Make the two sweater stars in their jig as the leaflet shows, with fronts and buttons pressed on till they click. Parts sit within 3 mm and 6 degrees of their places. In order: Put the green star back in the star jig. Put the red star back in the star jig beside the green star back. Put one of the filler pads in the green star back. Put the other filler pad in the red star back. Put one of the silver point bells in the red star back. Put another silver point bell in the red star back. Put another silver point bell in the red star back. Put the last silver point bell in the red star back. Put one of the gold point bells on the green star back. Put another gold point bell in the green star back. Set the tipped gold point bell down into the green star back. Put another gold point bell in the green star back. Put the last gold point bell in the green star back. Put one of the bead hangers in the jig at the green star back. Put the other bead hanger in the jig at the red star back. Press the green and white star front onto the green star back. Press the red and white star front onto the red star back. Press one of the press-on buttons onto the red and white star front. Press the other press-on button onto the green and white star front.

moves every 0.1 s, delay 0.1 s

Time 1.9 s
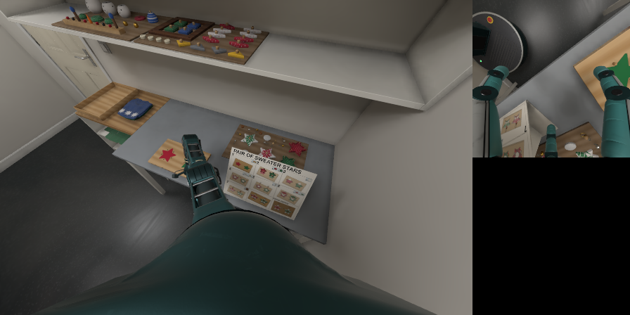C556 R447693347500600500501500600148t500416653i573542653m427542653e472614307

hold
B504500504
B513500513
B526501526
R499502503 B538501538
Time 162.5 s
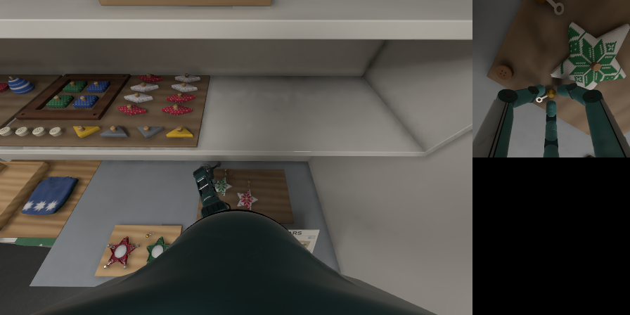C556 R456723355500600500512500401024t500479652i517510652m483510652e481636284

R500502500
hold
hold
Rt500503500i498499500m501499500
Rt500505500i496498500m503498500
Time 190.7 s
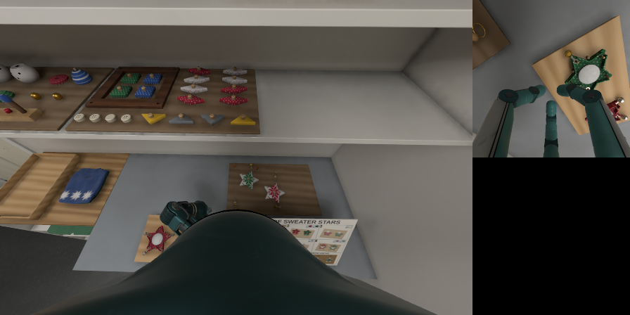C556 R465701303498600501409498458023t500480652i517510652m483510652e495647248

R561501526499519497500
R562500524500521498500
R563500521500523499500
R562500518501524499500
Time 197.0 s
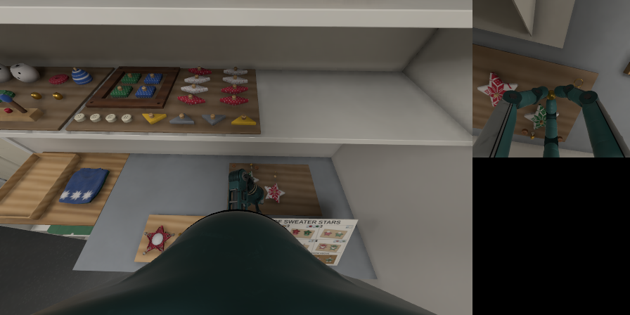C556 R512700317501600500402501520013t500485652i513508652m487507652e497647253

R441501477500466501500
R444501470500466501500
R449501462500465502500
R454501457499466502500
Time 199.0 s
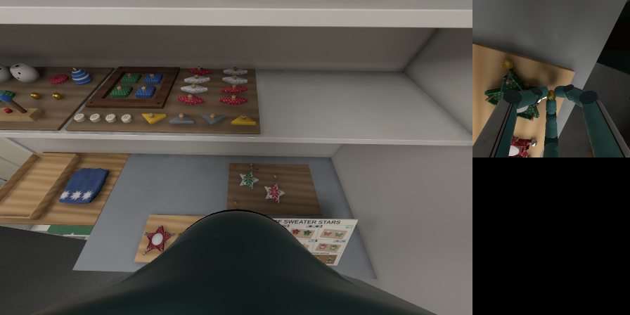C556 R455716261500600500472500404013t500485652i513508652m487507652e515646244

R500501500
R500503501
R500506501
R500509500
R500510500501500500500
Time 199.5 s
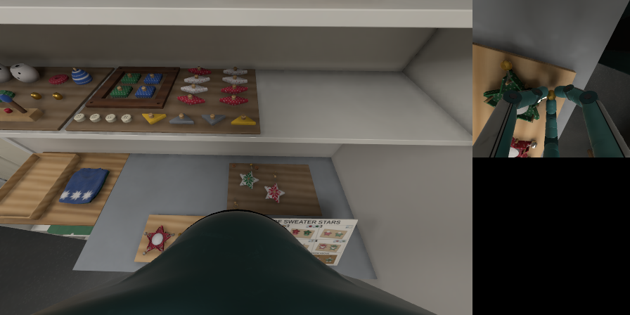C556 R455719261500600500472500404013t500485652i513508652m487507652e514646244

R500508500
R500505500
R500503500
hold
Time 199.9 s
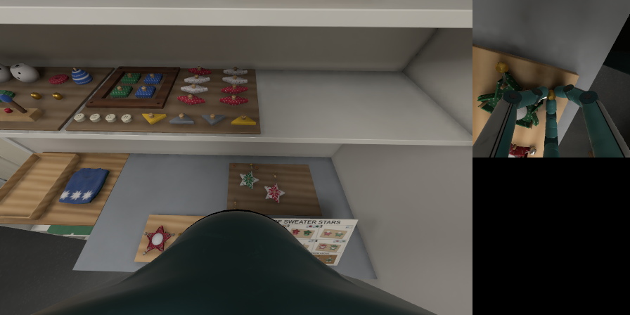C556 R455722261500600501473501404013t500485652i513508652m487507652e513646245

hold
hold
Rt500502499i497498499m503498498
Rt500499500i499500500m501500500
Ri501500500m499500500
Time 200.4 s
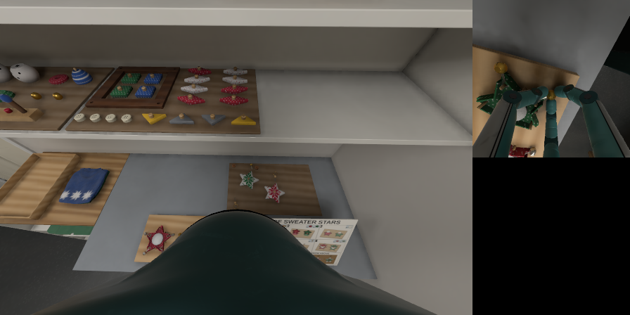C556 R455722261500600501473501404015t500484652i514508652m487508653e513646245

Rt500498500i502501500m499501500
Rt500498500m498501500
Rt500497500i503501500m497502500
hold
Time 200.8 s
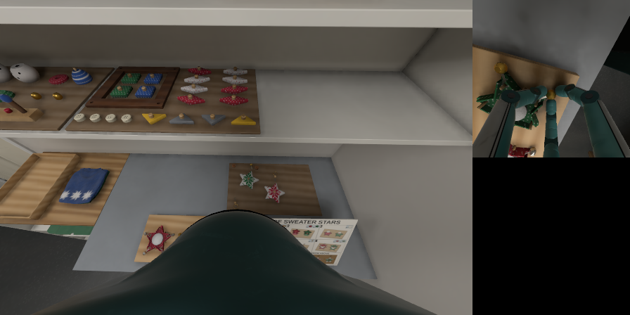C556 R455722261500600501473501404020t500481652i516509652m485509652e513646245

hold
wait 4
R500498500
R500494500
R500485500m499501500
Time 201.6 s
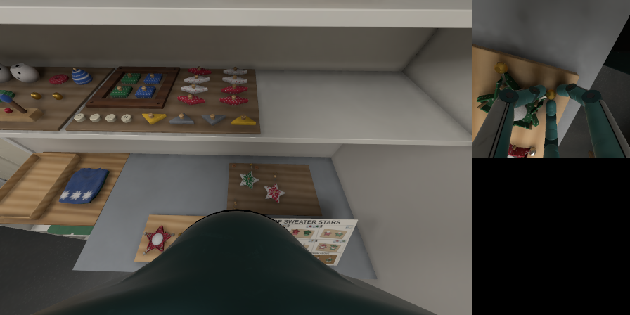C556 R455720261500600501473501404022t500481652i517510652m483510653e514646245

R500472501500502500500t500499500
R506460509500506500500i501501500
R514451523500510500500
R523453537500514500500
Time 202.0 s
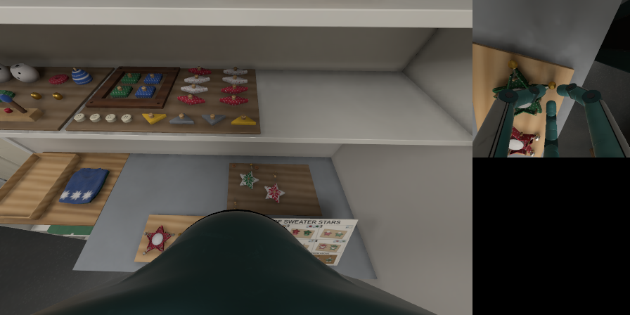C556 R457707264500600501467501406024t500480652i517510652m482510653e517645243

R530464549500517500500
R534477555500518499500
R535487557501518499500
R535494558501519499500
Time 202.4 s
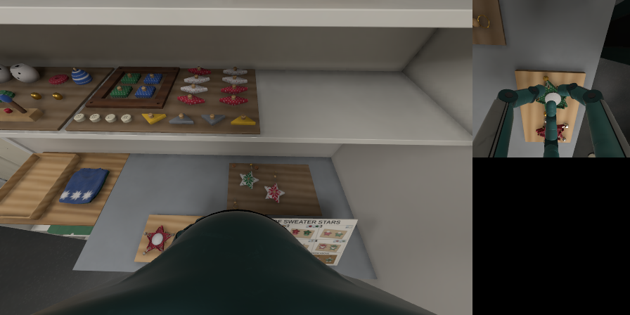C556 R471693287499600499442499418024t500480652i518510652m482510653e512645233

R536498561501519499500
R538500562501519499500
R538501562501518499500
R536501557501516499500
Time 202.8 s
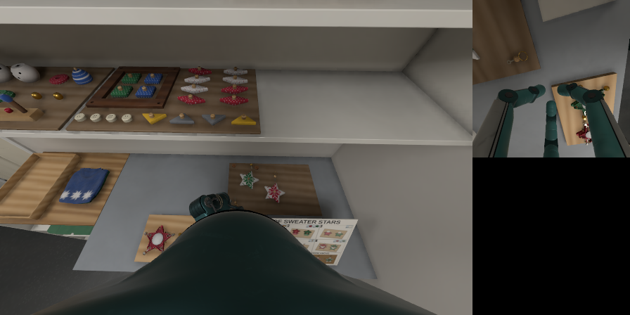C556 R487693312499600499422499437024t500480652i518510653m482510653e499647242

R531501550501513499500
R525502540501510499500
R518503528501506499500
R511503517501504499500
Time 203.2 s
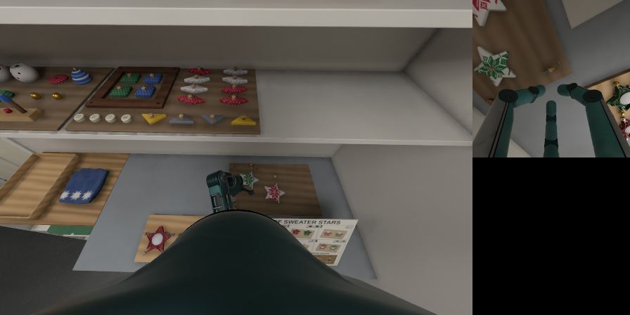C556 R498694329499600499414499449024t500480652i518510653m482510653e496646257

R505502509
R502502504
R501501501
hold
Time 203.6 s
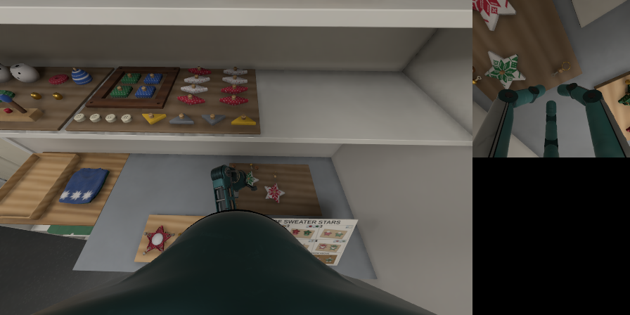C556 R499695332500600500413500451024t500480652i518510653m482510653e496646259

hold
hold
B501500504
B504500517
R499500500 B507500536
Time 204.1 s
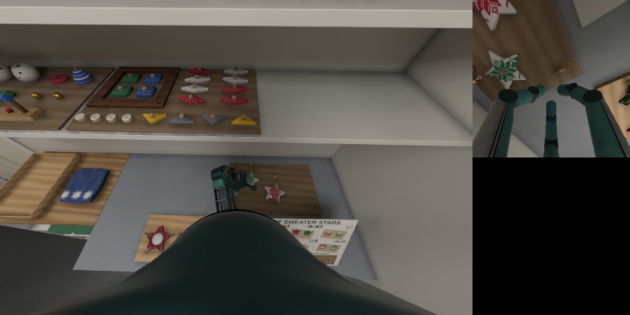C556 R499694332500600500413500451024t500480652i518510653m482510653e495646259

B509500549
B510500551
B509500543
B505500526
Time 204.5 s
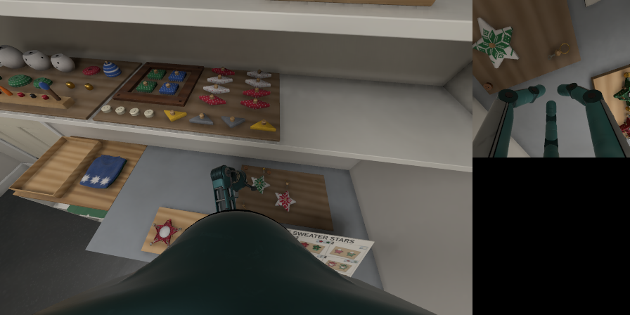C556 R499695331500600500413500451024t500480652i518510653m482510653e496646258

B505500506
B514500489
B523500480
R501502504 B523500482
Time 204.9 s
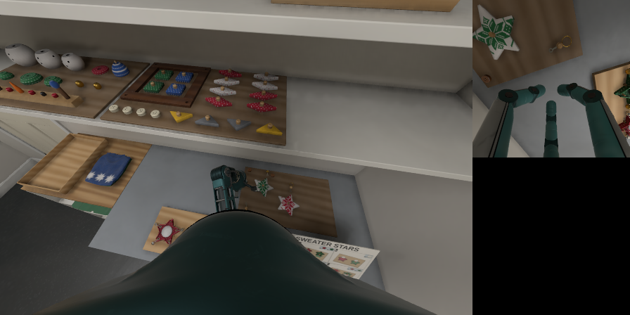C555 R499694333500600501413500451024t500480652i518510653m482510653e495646261

B513500489
B503500486
B498500472
R501496492 B497500457
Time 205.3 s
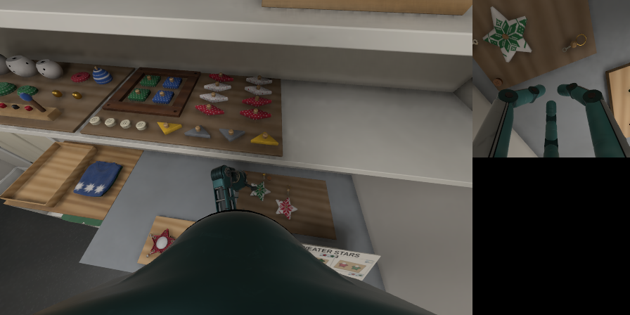C556 R499695331500600499413500451024t500480652i518510653m482510653e496646257

R502498497 B497500452
B498500459
B499500476
hold
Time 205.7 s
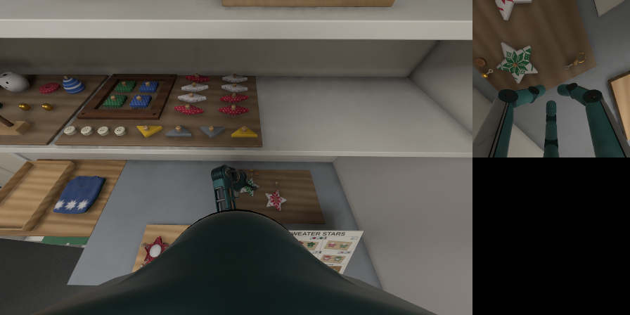C556 R499695331500600500413499451024t500480652i518510653m482510653e495646258

R498499499
hold
hold
hold
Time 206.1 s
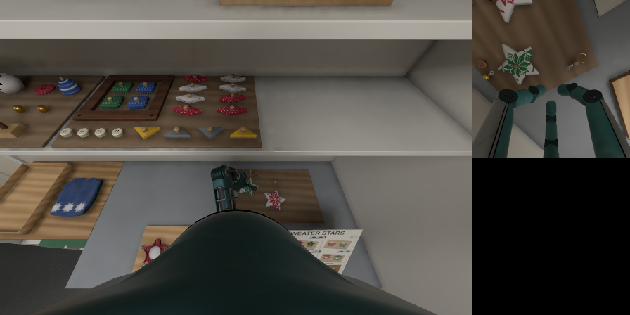C555 R499694332500600500413500451024t500480652i518510653m482510653e496646260

hold
R500490502500502500500
R501476502500506500500
R504457508500513500500
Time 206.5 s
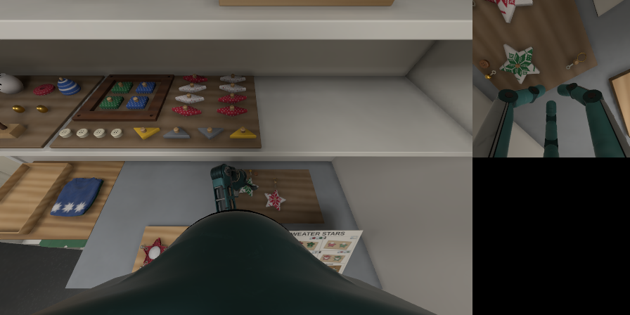C556 R500688333500600500410500456024t500480652i518510653m482510653e495646261

R509446517500519500500
R516447533503523499500
R522458546505526498500
R527475555503527499500
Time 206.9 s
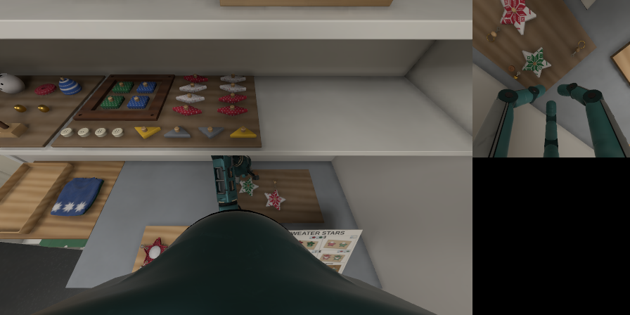C556 R506669345502600505401502485024t500480652i518510653m482510653e494639281

R528489558500526501500
R525497552497521502500
R522500544496517502500
R519501537498513501500
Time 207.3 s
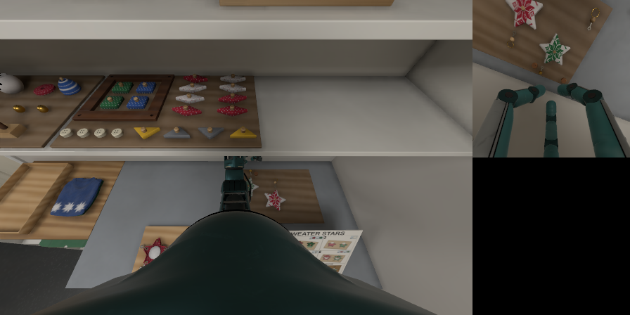C556 R516666367500600500402500517024t500480652i518510653m482510653e498622305

R516502532500511500500
R512503525500508500500
R507504516500505500500
R503503508501502500500
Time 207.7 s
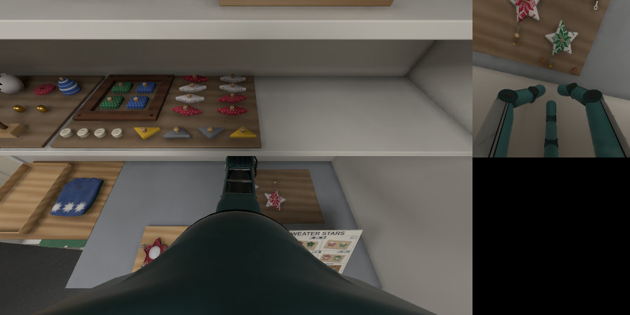C556 R522667378500600499405500530024t500480652i518510653m482510653e502606318

R501502503501501500500
R501501501
hold
hold
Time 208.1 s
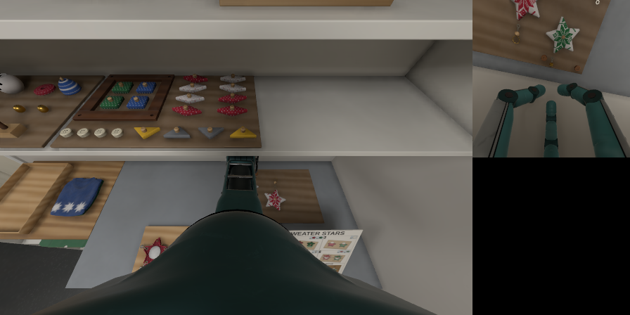C556 R523668379500600500405500531024t500480652i518510653m482510653e502604319

hold
R500502500
R499505500e500506500
R499510500e500512500
R500516500e500517500
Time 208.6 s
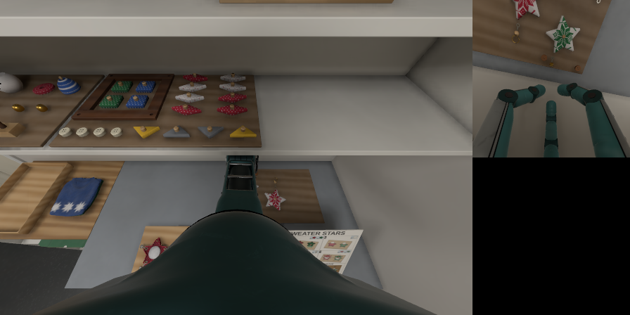C556 R522668379500600500405500531024t500480652i518510653m482510653e502604319

R500521500e500520500
R500525500e500521500
R500526500e500520500
R500523500e500520500
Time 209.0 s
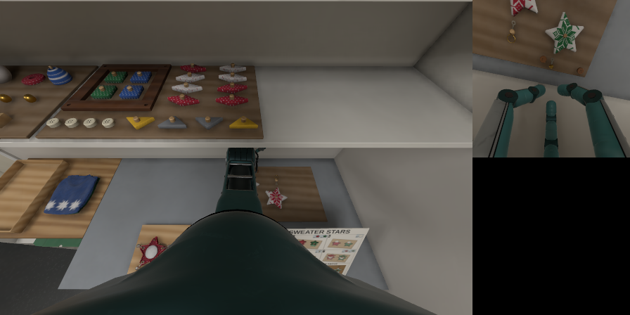C556 R522670379500600500405500531024t500480652i518510653m482510653e502604319

R500520500e500521500
R500520500e500521500
R500521500e500521500
R500521500e500521500
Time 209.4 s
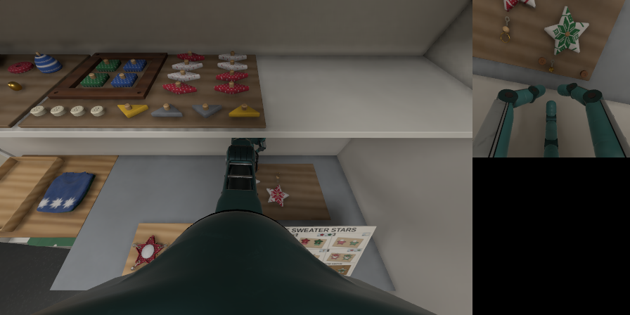C556 R522670379500600500405500531024t500480652i518510653m482510653e502604319

R500522500e500521500
R500520500e500521500
R500520500e500521500
R500521500e500521500
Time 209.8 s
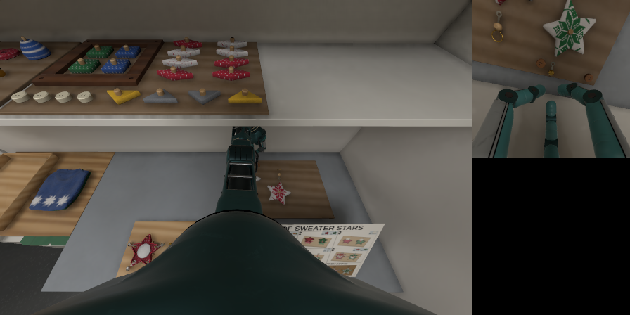C556 R522670379500600500405500531024t500480652i518510653m482510653e502604319

R500521500e500521500
R500521500e500521500
R500521500e500521500
R500521500e500521500
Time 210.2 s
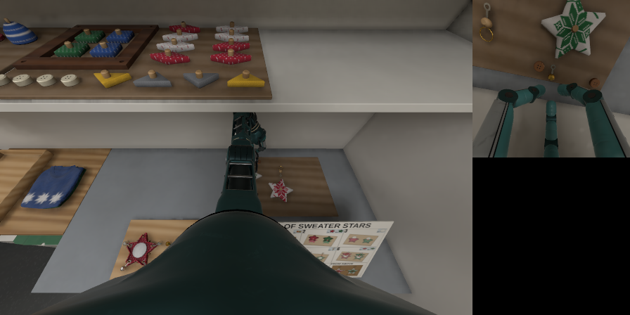C556 R522670379500600500405500531024t500480652i518510653m482510653e502604319

R500520500e500521500
R500519500e500521500
R500517500e500522499
R500512500e500520499
